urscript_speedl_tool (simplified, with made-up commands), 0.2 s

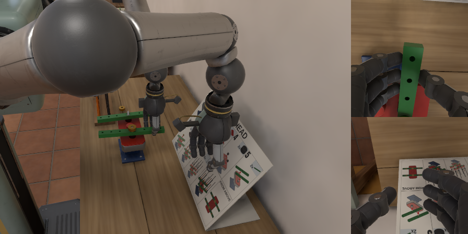R 114 459 460, -1 100 1, -30 -1 95, 34, tips 0 -26 145, 23 25 147, 0 26 147, -23 25 147. L -36 600 739, -1 100 0, 24 0 -97, 18, tips 0 18 144, 23 -17 146, 0 -17 146, -23 -18 146. Base. Camera 746, 4 59 81, 100 -8 0

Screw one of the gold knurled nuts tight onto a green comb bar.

right: speedl(in_tool([0.000, 0.000, 0.000, 0.00, 0.00, 0.00]), a=5)
right: rq_move(186)
right: set_thumb([0.000, 0.000, 0.000])
right: set_index([0.000, 0.000, 0.000])
right: set_middle([0.000, 0.000, 0.000])
right: set_ring([0.000, 0.000, 0.000])
left: speedl(in_tool([0.001, -0.011, 0.001, 0.00, 0.04, -0.16]), a=5)
left: rq_move(252)
left: set_thumb([0.000, -0.037, -0.024])
left: set_index([0.000, 0.016, -0.006])
left: set_middle([0.000, 0.020, -0.007])
left: set_ring([0.000, 0.025, -0.009])
set_base([0.000, 0.000, 0.00])
